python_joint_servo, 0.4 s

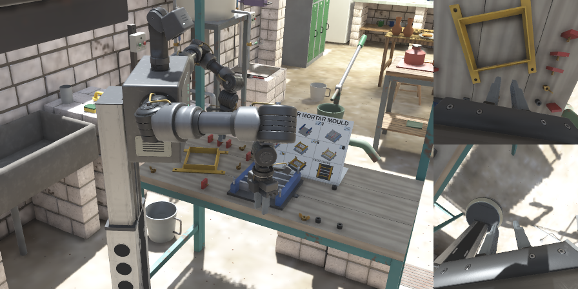R joints 103 27 -121 129 -63 -6 -25, 397 -199 1074, 1 0 -100, 53 -85 0, 32. L joints 85 86 -117 123 -71 -15 99, 243 524 994, -13 6 -99, 44 90 0, 22. Torso joints 916. Base. Camera 294 -1505 1933, -3 90 -43, 100 4 1
right.servo_j([1.797, 0.466, -2.108, 2.243, -1.104, -0.104, -0.436])
right.gripper.move(0.032)
left.servo_j([1.486, 1.500, -2.036, 2.140, -1.245, -0.268, 1.726])
left.gripper.move(0.022)
torso.move(0.916)
base.move(0.000, 0.000, 0.000)

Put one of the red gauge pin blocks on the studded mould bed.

right.servo_j([1.799, 0.469, -2.109, 2.252, -1.105, -0.108, -0.432])
left.servo_j([1.485, 1.498, -2.036, 2.141, -1.246, -0.268, 1.729])
base.move(0.002, 0.000, -0.003)
